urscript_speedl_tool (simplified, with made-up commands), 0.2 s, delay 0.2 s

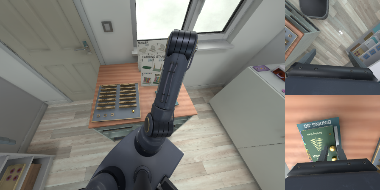R 182 685 464, 0 100 -1, -99 0 -17, 30. L -608 455 18, 0 100 0, -69 0 -72, 110. Base. Head -46 56. Camera 755, 0 83 56, 100 0 0

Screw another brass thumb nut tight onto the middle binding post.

right: speedl(in_tool([0.000, 0.002, -0.002, 0.00, 0.00, 0.00]), a=5)
right: rq_move(255)
left: speedl(in_tool([0.000, 0.000, 0.000, 0.00, 0.00, 0.00]), a=5)
left: rq_move(0)
set_base([0.000, 0.000, 0.00])
set_head([0.00, 0.00])
